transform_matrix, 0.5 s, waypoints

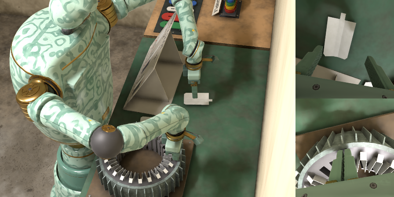R 470 -95 112, 0 0 -100, 13 -99 0, 2. L 420 286 74, 5 -1 -100, 28 -96 2, 82. Base. Camera 824 -1024 1448, -30 63 -72, 93 37 -6
right matrix: 0.991 0.135 -0.002 0.470 0.135 -0.991 0.004 -0.095 -0.002 -0.004 -1.000 0.112; gripper: 0.002
left matrix: 0.958 0.283 0.051 0.420 0.283 -0.959 -0.007 0.286 0.047 0.021 -0.999 0.074; gripper: 0.082
base: 0.000 0.000 0.000

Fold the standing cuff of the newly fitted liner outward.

right matrix: 0.991 0.135 -0.001 0.462 0.135 -0.991 0.004 -0.097 0.000 -0.004 -1.000 0.111; gripper: 0.006
left matrix: 0.954 0.300 0.006 0.407 0.300 -0.954 -0.005 0.299 0.004 0.007 -1.000 0.053
